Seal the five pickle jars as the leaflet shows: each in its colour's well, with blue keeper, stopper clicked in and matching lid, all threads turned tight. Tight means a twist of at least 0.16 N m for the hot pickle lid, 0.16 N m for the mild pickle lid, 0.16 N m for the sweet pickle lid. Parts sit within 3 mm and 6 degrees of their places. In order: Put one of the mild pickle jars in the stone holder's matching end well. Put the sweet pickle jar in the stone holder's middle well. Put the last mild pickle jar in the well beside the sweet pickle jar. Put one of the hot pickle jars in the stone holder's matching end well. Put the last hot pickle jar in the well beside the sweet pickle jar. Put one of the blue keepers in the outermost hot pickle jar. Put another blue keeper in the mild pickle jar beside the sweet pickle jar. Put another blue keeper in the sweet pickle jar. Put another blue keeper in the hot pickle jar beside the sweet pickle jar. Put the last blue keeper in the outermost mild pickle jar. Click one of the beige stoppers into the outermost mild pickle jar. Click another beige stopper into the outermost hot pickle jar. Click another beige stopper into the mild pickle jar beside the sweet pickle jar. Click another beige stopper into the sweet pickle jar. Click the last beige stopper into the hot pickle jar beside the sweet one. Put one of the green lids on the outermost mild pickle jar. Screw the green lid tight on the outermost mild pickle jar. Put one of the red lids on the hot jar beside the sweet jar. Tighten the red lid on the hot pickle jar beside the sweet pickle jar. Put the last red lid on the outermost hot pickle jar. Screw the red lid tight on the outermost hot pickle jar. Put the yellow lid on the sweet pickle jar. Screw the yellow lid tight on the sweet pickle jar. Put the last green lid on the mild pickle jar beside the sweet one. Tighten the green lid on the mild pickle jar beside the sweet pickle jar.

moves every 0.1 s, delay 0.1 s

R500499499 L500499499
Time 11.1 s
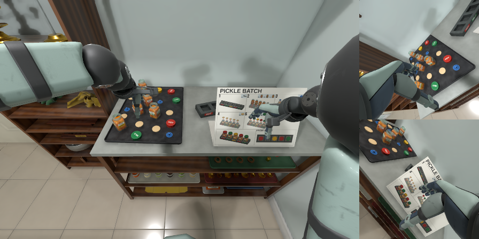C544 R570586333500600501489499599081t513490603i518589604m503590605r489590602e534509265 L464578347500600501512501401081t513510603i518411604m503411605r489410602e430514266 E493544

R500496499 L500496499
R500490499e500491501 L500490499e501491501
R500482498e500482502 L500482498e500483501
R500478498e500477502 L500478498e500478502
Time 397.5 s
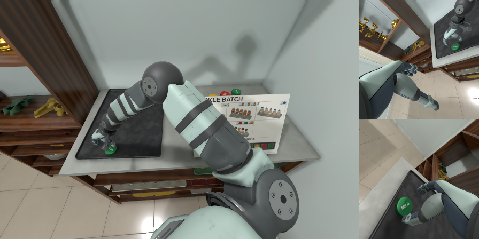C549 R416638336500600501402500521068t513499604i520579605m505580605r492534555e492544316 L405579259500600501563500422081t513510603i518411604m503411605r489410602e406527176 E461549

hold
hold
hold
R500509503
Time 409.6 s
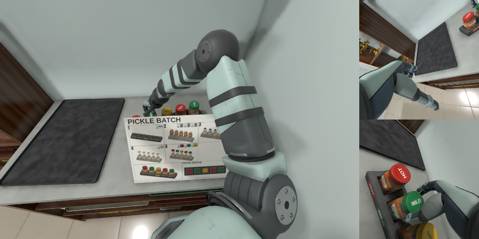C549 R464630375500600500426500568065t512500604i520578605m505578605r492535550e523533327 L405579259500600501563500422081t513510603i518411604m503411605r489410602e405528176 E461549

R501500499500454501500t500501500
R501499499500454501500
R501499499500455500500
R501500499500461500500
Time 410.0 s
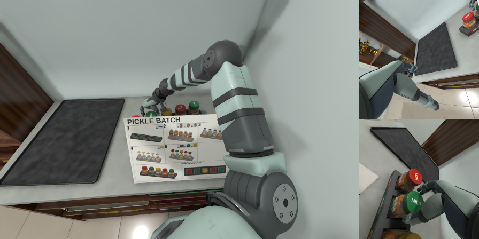C549 R464630375500600500400500508066t512500604i520579605m505579605r492533555e527540332 L405579259500600501563500422081t513510603i518411604m503411605r489410602e405527176 E461549

R501500499500469501500
R502499499500482501500
hold
R501499498
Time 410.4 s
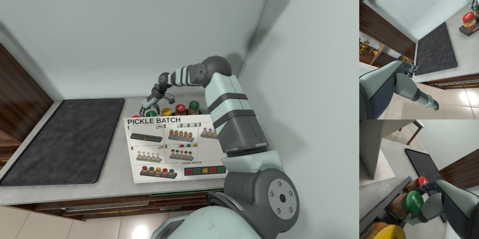C549 R465631374500600500407500464066t512500604i520579605m505579605r492534555e525550336 L405579259500600500563500422081t513510603i518411604m503411605r489410602e405527176 E461549

hold
Rt500502500i500497500m500498500
Rt500505500i500494500m500495500
Rt500505500i500494500
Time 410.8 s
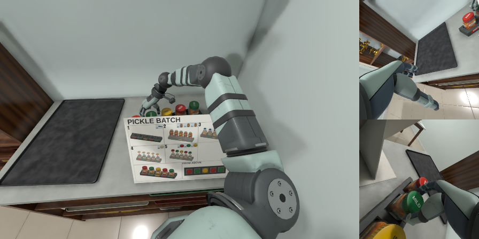C549 R465630374500600500407500463064t512501604i520577605m505578605r492534555e525550336 L405579259500600501563500422081t513510603i518411604m503411605r489410602e405527176 E461549

Rt500505500i500494500m500495500
Rt500505500i500494500m500495500
Rt500505500i500494500m500495500
Rt500501500i500499500m500495500
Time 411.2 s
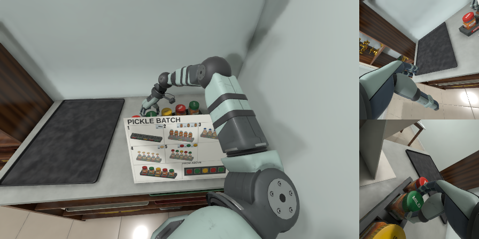C549 R465630374500600500407500464052t513506604i520570605m505572605r492534555e525550336 L405579259500600501563500422081t513510603i518411604m503411605r489410602e405527176 E461549

Rt500504500i500498500m500499499
Rt501511500i499495500m500496499r500501499
Rt501518499i499491500m500493499r500500497
R501499499500502500500t501518498
R501499499500511500500t501518498i499489499m500491499r500500498
R501499500500523500500m500491498r500500498
R500499500500533499500t501517498r500500498
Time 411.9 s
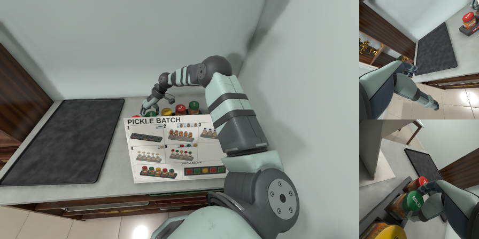C549 R465631374500600500405500469049t513509605i520570605m505571605r492534552e525549336 L405579259500600500563500422081t513510603i518411604m503411605r489410602e405527176 E461549

R500499500500540499500i499490499r500500498
R501499500500544500500
R501499500501544500500r500500498e499480488
R501499500501543499500
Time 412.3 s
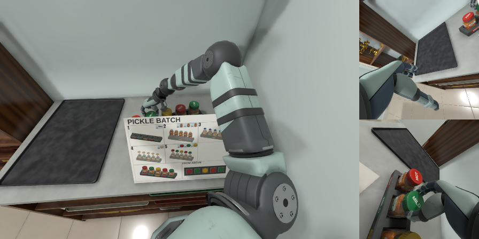C549 R465631375500600499403500523049t512508605i521569605m505570605r492534550e527538331 L405579259500600501563500422081t513510603i518411604m503411605r489410602e405527176 E461549

R501499500500543499500
R501499500500538500500r500501499
R500499500501531500500
R500499500501518500500
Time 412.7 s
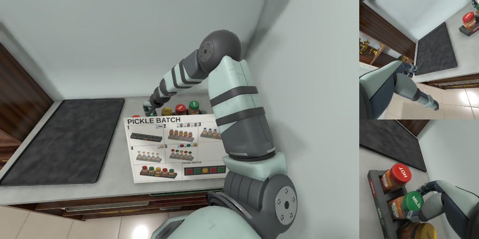C549 R465630375500600500432500574049t513508605i521569605m505570605r492534548e522532326 L405579259500600501563500422081t513510603i518411604m503411605r489410602e405527176 E461549

R501499500500507500500
Rr500501499
hold
hold
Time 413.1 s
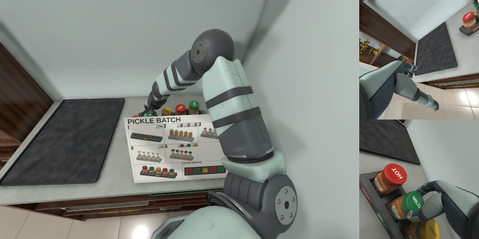C549 R465630375500600500445500584049t512508605i521569605m505570605r492535548e519532325 L405579259500600501563500422081t513510603i518411604m503411605r489410602e405527176 E461549

hold
Rt501509500i499495500m500496500
R501500500t501500500i500500501m500499500
Rt500499500i500501500m500501500
hold
Rt499500500i500501500m500501500
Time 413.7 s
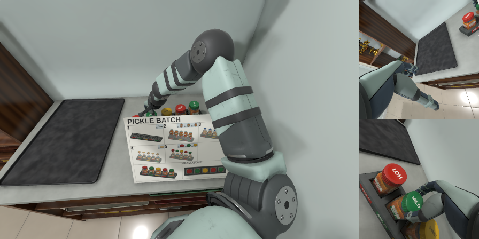C549 R465630375500600500445500584052t513506605i521570606m506571605r492536547e519532325 L405579259500600501563500422081t513510603i518411604m503411605r489410602e405527176 E461549

R501499499500498500500i500502500m500502500
R501499499500488500500t499496500i500505500m500505500r500500501
R501499499500477500500t500493500i500508500m500507500r500499504
R502499499500467501500i499506500r500498505
